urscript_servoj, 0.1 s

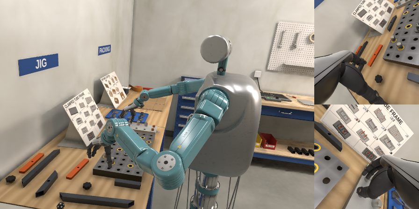R joints 67 43 -81 57 74 -35 8, 618 -349 91, 0 1 -100, 98 18 0, 34, tips 15 22 124, 24 71 126, 7 71 125. L joints 24 56 -26 113 51 -65 16, 462 300 168, 0 0 -100, -94 34 0, 96, tips 15 12 123, 21 -106 124, 4 -106 125. Torso joints 430. Base. Camera 11 1108 733, 25 -92 -30, -95 -29 10
servoj([1.1615, 0.7430, -1.4117, 0.9980, 1.2910, -0.6176, 0.1327]) # right
rq_move(164) # right
set_thumb([0.015, 0.022, 0.124]) # right
set_index([0.024, 0.071, 0.126]) # right
set_middle([0.007, 0.071, 0.125]) # right
servoj([0.4195, 0.9846, -0.4559, 1.9775, 0.8918, -1.1325, 0.2731]) # left
rq_move(0) # left
set_thumb([0.015, 0.012, 0.123]) # left
set_index([0.021, -0.106, 0.124]) # left
set_middle([0.004, -0.106, 0.125]) # left
set_torso([0.430])
set_base([0.000, 0.000, 0.0000])

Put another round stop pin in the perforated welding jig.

servoj([1.1220, 0.6983, -1.3520, 0.8110, 1.4481, -0.5914, -0.1244]) # right
rq_move(163) # right
set_thumb([0.015, 0.021, 0.124]) # right
set_index([0.024, 0.072, 0.126]) # right
servoj([0.4197, 0.9847, -0.4558, 1.9762, 0.8927, -1.1321, 0.2720]) # left
